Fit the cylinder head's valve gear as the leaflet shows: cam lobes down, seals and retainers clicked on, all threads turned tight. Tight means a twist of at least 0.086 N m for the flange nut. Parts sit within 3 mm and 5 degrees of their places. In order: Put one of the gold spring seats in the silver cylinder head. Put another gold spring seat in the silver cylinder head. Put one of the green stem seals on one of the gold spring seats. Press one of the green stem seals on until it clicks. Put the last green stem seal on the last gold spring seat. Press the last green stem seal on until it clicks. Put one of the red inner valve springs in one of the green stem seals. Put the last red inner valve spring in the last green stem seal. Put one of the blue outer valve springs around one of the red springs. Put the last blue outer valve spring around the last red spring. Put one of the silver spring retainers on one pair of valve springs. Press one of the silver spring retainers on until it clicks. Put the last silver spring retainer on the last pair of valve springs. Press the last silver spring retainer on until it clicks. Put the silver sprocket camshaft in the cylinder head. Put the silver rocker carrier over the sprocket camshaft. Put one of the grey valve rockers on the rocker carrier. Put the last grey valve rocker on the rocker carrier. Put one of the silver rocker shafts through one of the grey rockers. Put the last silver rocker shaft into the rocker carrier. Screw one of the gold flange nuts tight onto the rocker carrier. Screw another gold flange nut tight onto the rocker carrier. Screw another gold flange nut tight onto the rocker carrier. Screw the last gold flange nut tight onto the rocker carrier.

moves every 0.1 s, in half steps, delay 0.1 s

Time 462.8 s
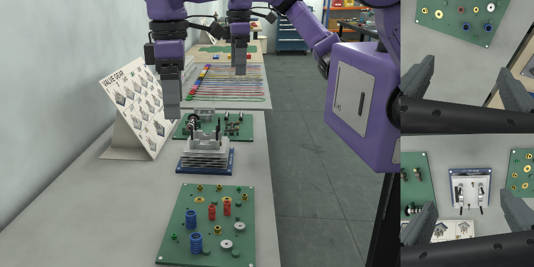C522 R526550488500600500502500400094e574503557 L486549404500600500502500400094e569492393

hold
R500494500 L500494500
R500480500e500482500 L500480500e500482500
R500464500e500464500 L500464500e500464500
R502454499e498452501 L500456500e500450500
R502460499e498458501 L502460499e500456500
R502476499e500474500 L502476499e500472500
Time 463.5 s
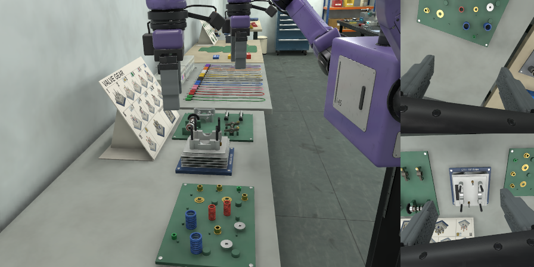C522 R526544488500600500501500400094e574498557 L486544404500600500502500400094e569487393

R500490500 L500490500
hold
hold
hold
hold
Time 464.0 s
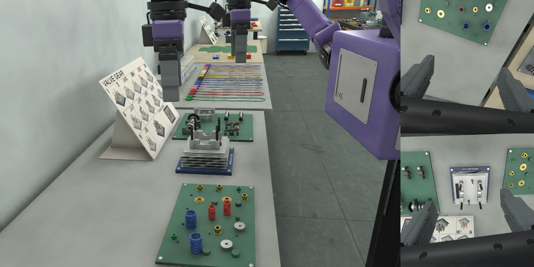C522 R526541488500600500501500400094e574495557 L486541404500600500502500400094e569484393

B500500497
B500500490
B500500481
B500500472
R502500504 L500498504 B500500465
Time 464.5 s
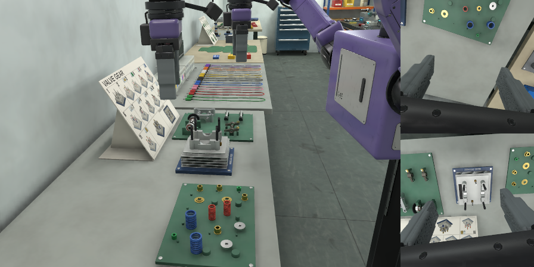C522 R528541492500600500498500400094e577495558 L484541409500600500498500400094e567484394

B500500457
R501500502 B500500450
R501500502 L501500502 B500500444
B500500438
B500500433
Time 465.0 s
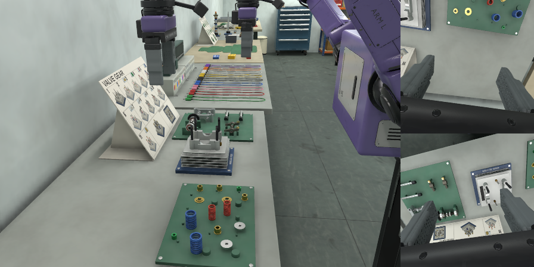C522 R536541510500600500480500402094e595495566 L478541436500600500480500402094e558484405

B500500428
L501498502 B500500424
B500500421
B500500419
B500500417
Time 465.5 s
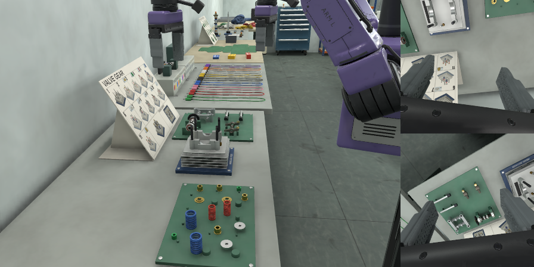C522 R555541533500600500453500412094e626495570 L479540479500600500453500412094e547484426

B500500417
B500500417
B500500418
B500500420
B500500424
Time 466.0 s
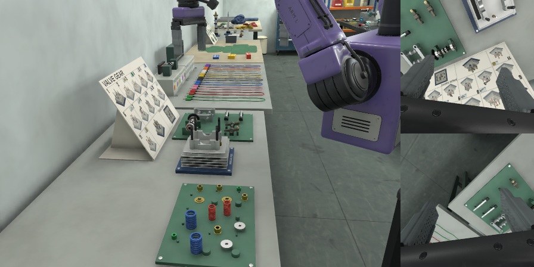C522 R583541551500600500428500430094e662495565 L494540523500600500428500430094e542484452

B500500428
B500500432
B500500437
L499500498 B500500443
B500500450
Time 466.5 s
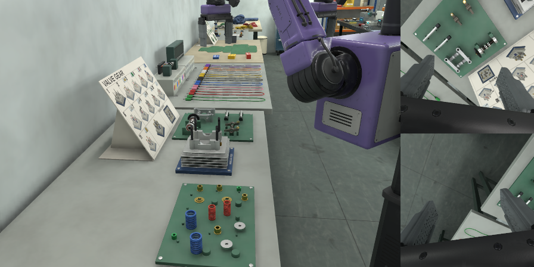C522 R609541559500600500413500451094e690495551 L516540555500600500413500451094e544484475

B500500457
B500500465
L497500499 B500500473
B500500481
R497500499 L497500497 B500500489
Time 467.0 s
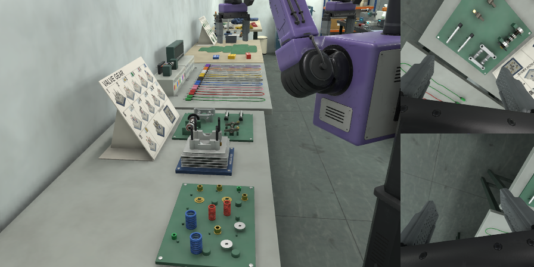C522 R624541561500600500407500464094e704495541 L531540569500600500407500464094e548484487

B503500496
B514500500
R496500502 B529500501
B541500501
B543500501
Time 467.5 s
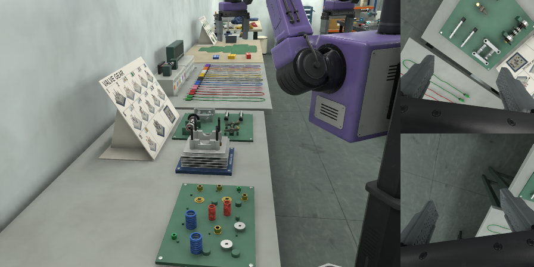C522 R622541567500600501406500465094e703495545 L529539576500600501406500465094e547484494

B535500501
B519500501
B505500503
B499500510
B498500519
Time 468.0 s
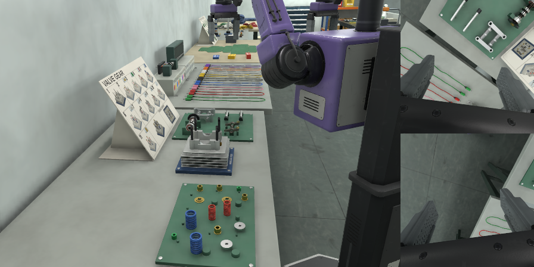C522 R616542581500600499407500464094e698495559 L523541590500600499407500464094e542484507

B499500529
L491508510 B500500537
L493506505 B501500545
R498498496 L498498494 B500500552
B500500559
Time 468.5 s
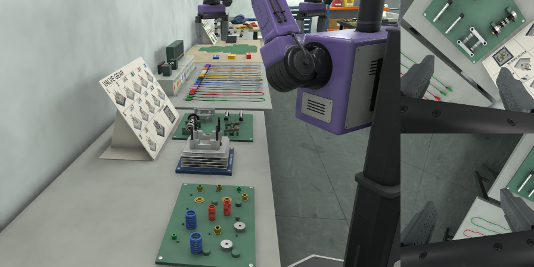C522 R602542579500600500412500452094e687495567 L509541576500600499412500452094e538484498

B500500565
B500500571
R497502503 B500500575
R498500501 L497502499 B500500578
B500500580
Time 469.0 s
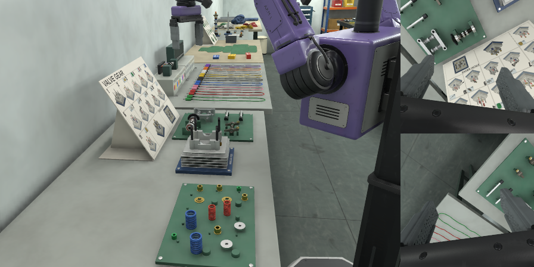C522 R576541571500600500427500431094e662495581 L487541543500600500428500431094e535484476

B500500582
B500500582
B500500581
R500500500 B500500579
B500500577
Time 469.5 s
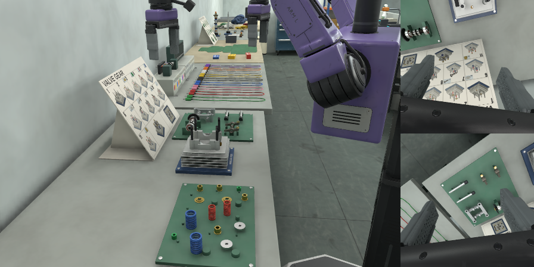C522 R549541553500600500452500412094e627495589 L472541499500600500452500412094e538484450

L502498499 B500500573
B500500568
B500500562
B500500556
B500500548
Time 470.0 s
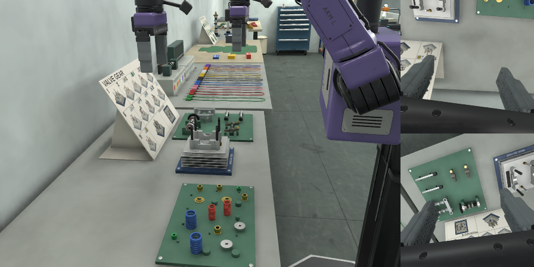C522 R531541531500600500476500403094e597495586 L470541460500600500476500403094e547484430

L501500502 B500500540
L502500504 B500500532
R502500504 B500500524
B500500515
R502500504 L500498504
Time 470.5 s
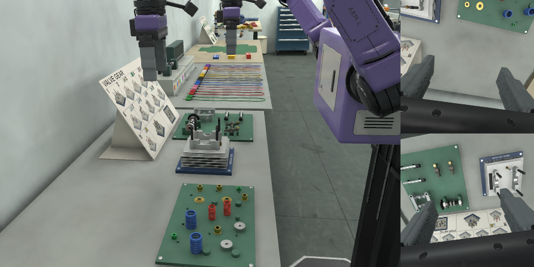C522 R524541520500600500488500401094e581495582 L473541441500600500489500401094e554484420

hold
hold
L500500500
hold
hold
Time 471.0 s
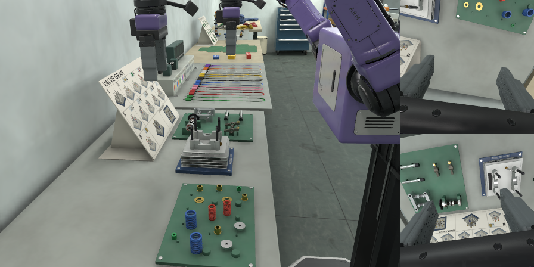C522 R524541520500600500489500401094e580495582 L473540441500600500489500401094e555484419

L501502497
L507512491498506496500
L518532477499516492500e498500470
L535556459500530485500e496502445
L551578446500544480500e495504422
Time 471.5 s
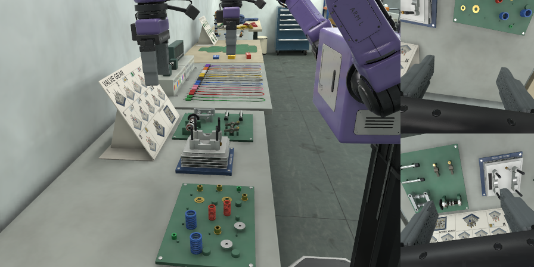C522 R524541520500600500489500401094e580495582 L475544439503600499483500401094e555484418

L569592443501560478500e496510404
L585600449503576477500e501518389
L597598461507592482500e505528378
L601590477512602488500e511538376
L598574491516608496500e518546377
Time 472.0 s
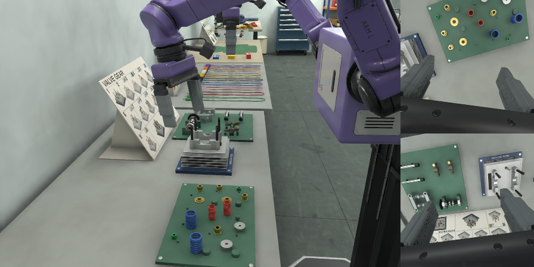C522 R524541520500600500489500401094e580495582 L492565428517598496435508424094e554487396

L590558503517608504500e521552385
L577542513516602513500e524556397
L562528517514592518500e524554412
L547518519513576521500e522548430
L533508516510556518500e518538449
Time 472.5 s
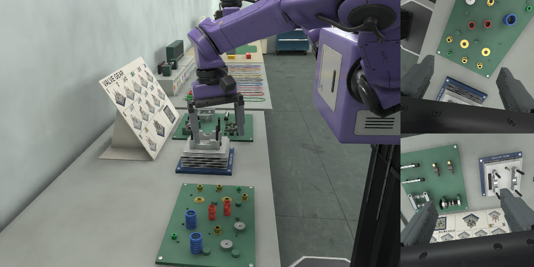C522 R524541520500600500489500401094e580495582 L510576429507600497400507493094e559498372

L521504513507536512500
hold
hold
hold
hold
R496500502501502502500
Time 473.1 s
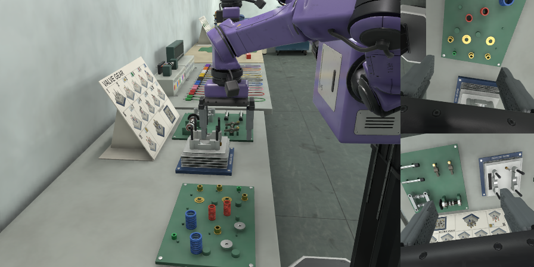C522 R524541520500600500489500401094e580495582 L513576431500600500401500514094e561503365

R486502504500504506500
R471506508503508512500
R452510516504514520500
R433510522505520528500 L500500500
R418510526505524537500
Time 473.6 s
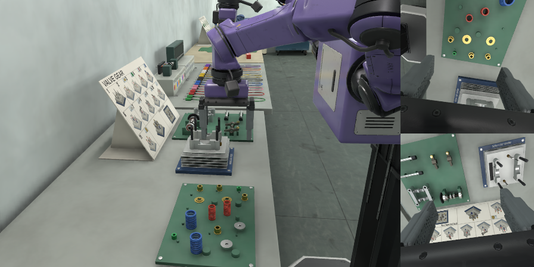C522 R518542522492600502483501401094e579495582 L513576431500600500401500514094e561503365

R402506531503526544500
R389502536503528553500e499504503
R377494539499530559500e501502502
R370484537495528565500e499502503
R367474535493526570500e497506503
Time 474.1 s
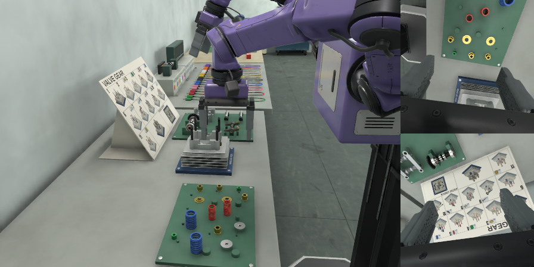C522 R495543529458590509463493407094e578496582 L513577431500600500401500514094e561503365

R368466528488520575500e495508504
R373458519482512575500e495508504
R384452503477500573500e496508506
R399452488473490570500e494510507
R418460472472478562500e494510507
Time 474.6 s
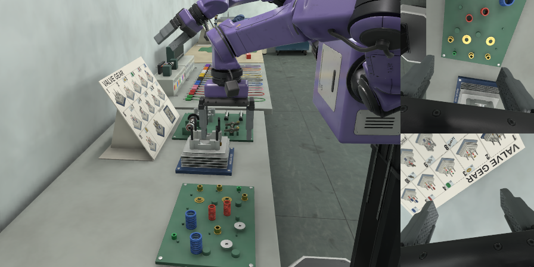C522 R467535533418557507466461414094e577497583 L513576431500600500401500514094e561503365

R439472452470466552500e494512507
R462486436473452540500e494512507
R486500421481440527500e494512507
R509512409496428517500e492512506
R529522405514420512500e487516505
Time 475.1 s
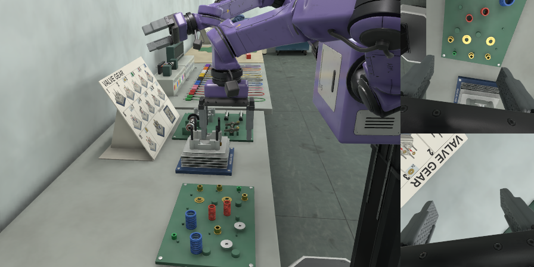C522 R456531521408526471508440420094e575499583 L513577431500600500401500514094e561503365

R544530410531416511500e485518506
R556540422544414512500
R566558441554416510500
R571572468560420507500e486516502
R572586496564426503500e486518502
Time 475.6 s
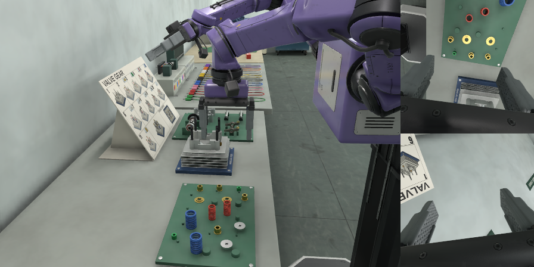C522 R467539504438535430561464429094e572502584 L513577431500600500401500514094e561503365

R568596523566432498500e484518503
R562602550569438495500e485516500
R555598572570446492500e485514500
R546592589570452490500e487512499
R539582603569460488500e488510498
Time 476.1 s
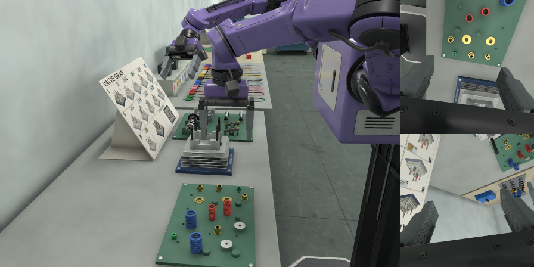C522 R481560512474572436589492455094e569506585 L513577431500600500401500514094e561503365

R532570610567464489500e488510497
R526558613563470489500e488510497
R520544609558476488500e490508498
R515532602554480490500e490508498
R511522593548484490500e492506497
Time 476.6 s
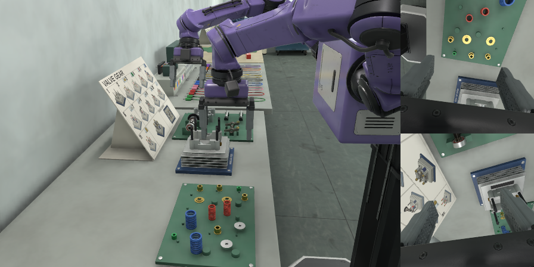C522 R487574535493596472597500477094e567509585 L513576431500600500401500514094e561503365

R508514581540486492500e492506497
R505508568532490493500e495504498
R504504550524492496500e495502498
R503502533518496497500e497502499
R501500519e497502499
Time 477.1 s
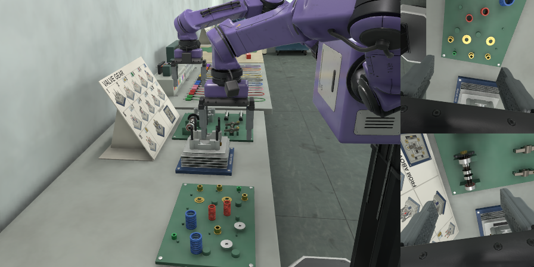C522 R489577551499600497599500485094e566510585 L513576431500600500401500514094e561503365

Re499500498
hold
hold
L500502500500504500500
L500520500500526500500
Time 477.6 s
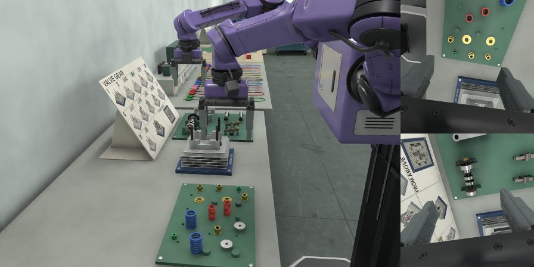C522 R489577552500600500599500486094e566510584 L513577431500600500401500514094e561503365

L500540500500550500500
L500554500500568500500
L500558500500574500460
L502560499498576501460
L502560499498576501460e476544489
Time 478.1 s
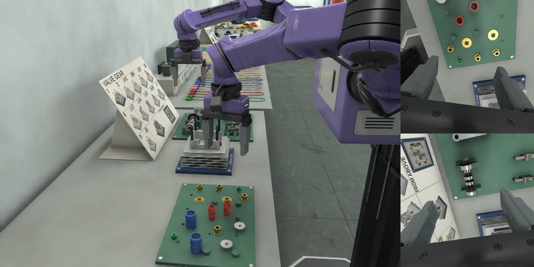C522 R489576552500600500599500485094e566510584 L513586431500600500415500553067e558508363

L500558500500576500482
L500558500500576500500
L500560500500576500500
L502560499500576500500
L500558500500574500500
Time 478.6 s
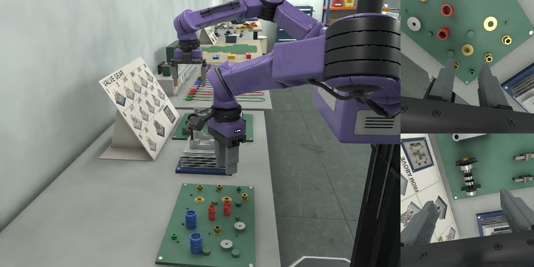C522 R489577552500600500599500485094e566510584 L513599431500600499459501591036e552517362

L500552500500570500500e485538495
L500536500500548500500
hold
hold
hold
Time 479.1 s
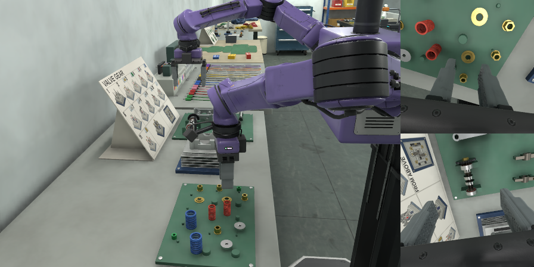C522 R489577552500600500599500485094e566510584 L513608431500600499496501600036e549524362

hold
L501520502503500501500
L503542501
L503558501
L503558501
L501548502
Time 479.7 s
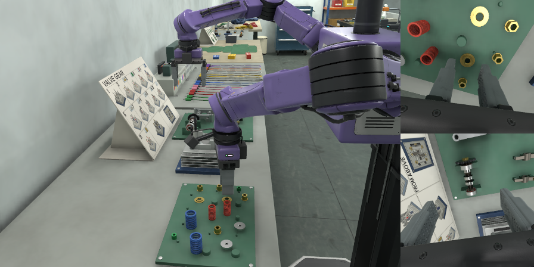C522 R489576552500600500599500485094e566510584 L514614431500600500497500600036e548526362

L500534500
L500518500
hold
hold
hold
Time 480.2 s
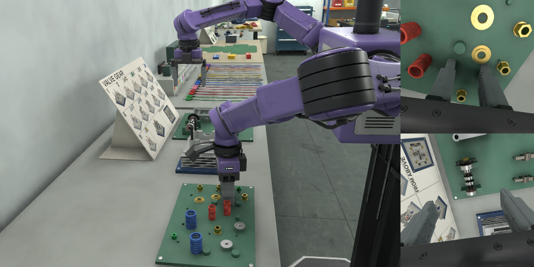C522 R489576552500600500599500485094e566510584 L514621431500600500496500600036e546528363

L500474500
L500448500
L500430500e522480486
L500432500e522482486
L500452500
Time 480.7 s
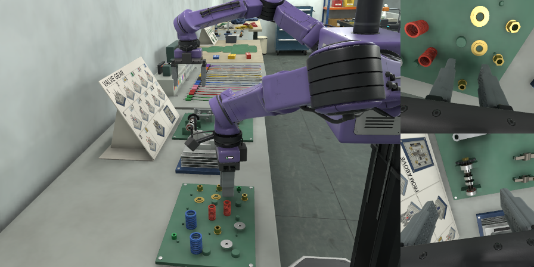C522 R489576552500600500599500485094e566510584 L514612431499600500496500600036e548525362

hold
hold
L500500500
hold
L500502500500496500500
L493508503500472500500
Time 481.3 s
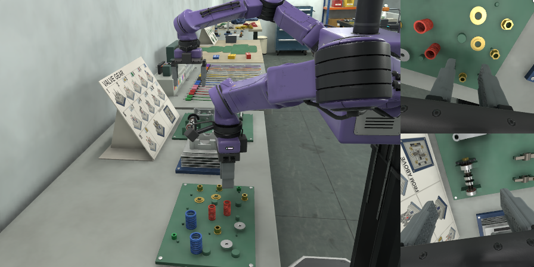C522 R489576552500600500599500485094e566510584 L514608431500600500496500600036e550524361

L485516506500444500500
L481522510500422500500
L479524511500416500500e478488525
L479524511500414500500e477490527
L480526509500416500500e478494525
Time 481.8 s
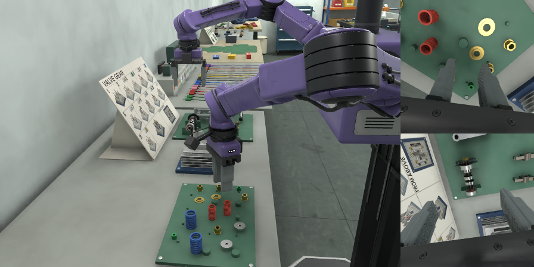C522 R489577552500600500599500485094e566510584 L511611433500600500457500590036e547522365

L482528508500424500500e477498527
L485532506500438500500
L491534504500462500500
L496534502501482502500
L501524502
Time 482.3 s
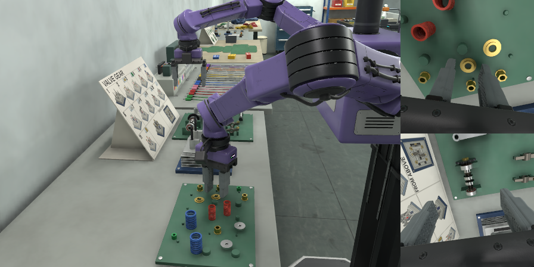C522 R489577552500600500599500485094e566510584 L507618435500600500417500557036e542521371

hold
L500502500500500500500
L500502500
hold
L500502500500500500497
hold
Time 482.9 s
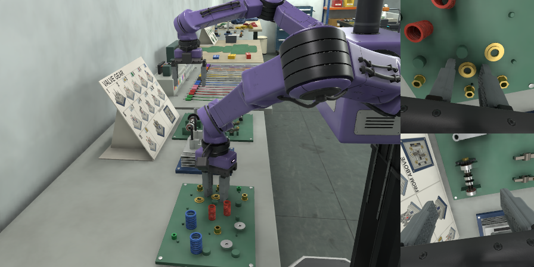C522 R489576552500600500599500485094e566510584 L507621435500600500416500555036e541522371

L500502500500500500496
hold
L500502500500500500497
hold
L500502500500500500497
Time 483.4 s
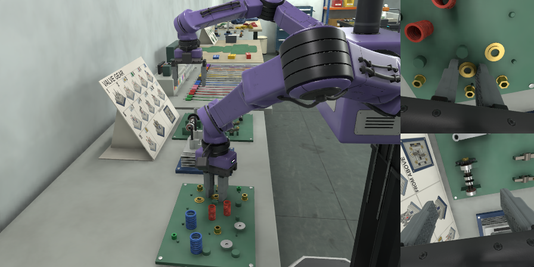C522 R489576552500600500599500485094e566510584 L507621435500600500416500555028e541522371

hold
L500502500500500500497
hold
hold
L500502500500500500496
L500502500500500500509
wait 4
L500472500
L500442500
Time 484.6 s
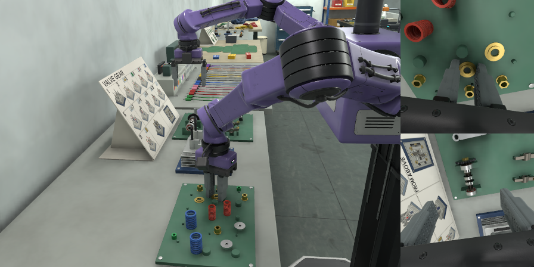C522 R489576552500600500599500485094e566510584 L507621435500600500416500554025e541522372

L500406506e529462486
L503388518500500500500e528456495
L505390543500490500500e513448521
L508402570500480500500e497440549
L510418596499474498500e483438572
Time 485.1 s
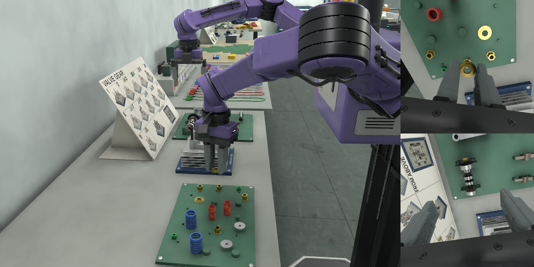C522 R489576552500600500599500485094e566510584 L508600439499600500414499552025e546514370

L511428608500472500500e480442587
L513436614500472500500e481448595
L514442616500470500500e487452597
L516456619502470499500
L515470622502470499500
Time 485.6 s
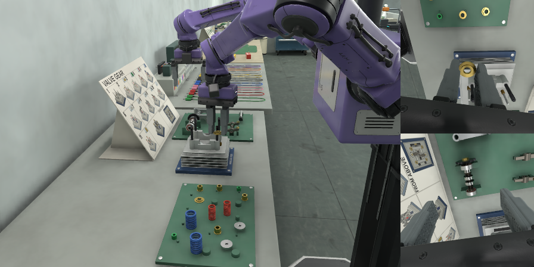C522 R489577552500600500599500485094e566510584 L510585463500600499405500532025e542501389

L513490614502474499500
L510508600503476501500
L507530569503484501500e484510565
L503548538e480520541
L501560513e479526522
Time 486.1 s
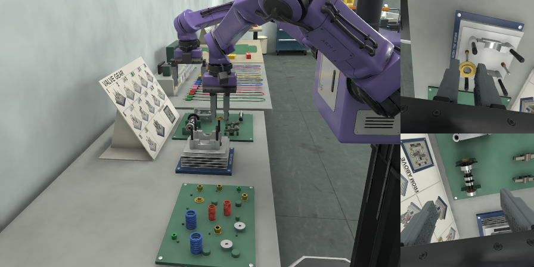C522 R489577553500600500599500485094e566510584 L513585485500600499401500514025e540497411

L499558503e482524514
L500540500
hold
hold
hold
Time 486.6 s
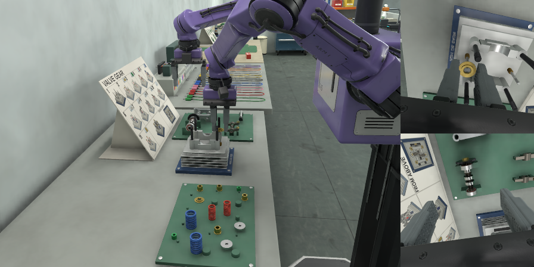C522 R489577552500600500599500485094e566510584 L513594486500600500401500514025e536501415

hold
L499502498
L499506498
L499510498
L502514499
L502522499
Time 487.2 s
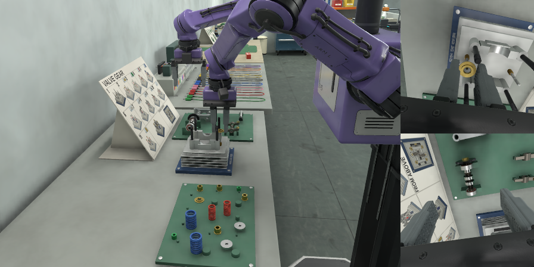C522 R489577552500600500599500485094e566510584 L513595486500600500401500514025e536502415

L502528499
L500534500
L500534500
L500530500
L500524500
